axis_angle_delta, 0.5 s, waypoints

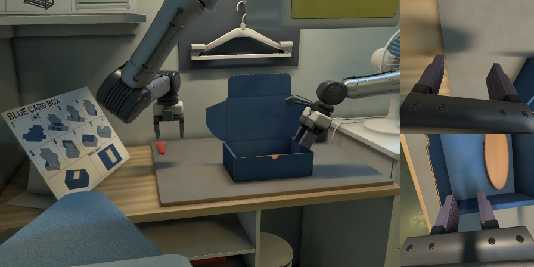R 198 -108 114, 8 46 -88, 99 -16 0, 31. L 402 271 127, 5 -3 -100, -29 -96 2, 69. Base. Camera -768 541 479, 91 -29 -28, -31 -95 -2

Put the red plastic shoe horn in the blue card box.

right position: 0.0 0.0 -0.5; rotation: -0.91 -0.02 -0.41 0.2
left position: 13.4 0.1 -4.1; rotation: 0.14 0.10 0.99 8.7
base: 0.0 0.0 0.0
